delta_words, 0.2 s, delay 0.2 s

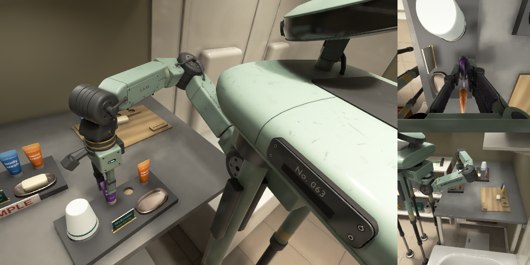R -174 482 382, 1 100 0, -71 0 70, 15. Base. Camera 1408, 8 58 81, 99 -14 0

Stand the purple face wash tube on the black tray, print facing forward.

R down 1 tipaway 0 open 17 B500500500
